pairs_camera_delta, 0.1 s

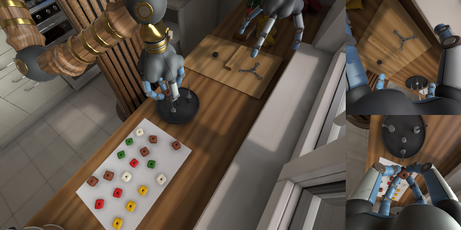R -20 -81 551, 11 51 85, 52 70 -49, 26, tips 0 -22 178, 23 0 178, 0 23 178, -23 0 178. L 391 -323 653, 11 51 85, 79 47 -38, 195, tips 0 110 179, 146 0 157, 0 -110 179, -146 0 157. Camera 637, -11 -50 -86

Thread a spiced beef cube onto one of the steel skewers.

R: position x=+0 y=-10 z=+0 rotation rx=+0.8 ry=+0.9 rz=+2.0 grip=-14 thumb thumb_x=+0 thumb_y=+6 thumb_z=-3 index index_x=-9 index_y=+1 index_z=-4 middle middle_x=-1 middle_y=-8 middle_z=-4 ring ring_x=+9 ring_y=-1 ring_z=-4 | L: position x=+0 y=+0 z=+0 grip=-1 thumb thumb_x=+0 thumb_y=+0 thumb_z=+0 index index_x=+0 index_y=+0 index_z=+0 middle middle_x=+0 middle_y=+1 middle_z=+0 ring ring_x=+0 ring_y=+0 ring_z=+0
